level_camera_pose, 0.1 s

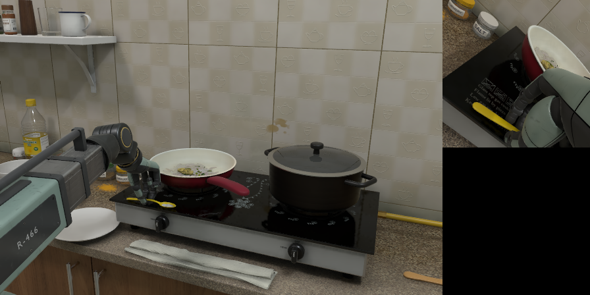R -199 458 999, 12 99 1, 34 -5 94, 7, tips 15 36 124, 24 59 125, 6 58 125, -10 41 62. Camera 574, 0 30 95, 100 -1 0
R450614500512599501534495594007t500500500i500500500m500500500r500500500

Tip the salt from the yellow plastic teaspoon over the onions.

R450608499512599501534495594006t500502499m500501500
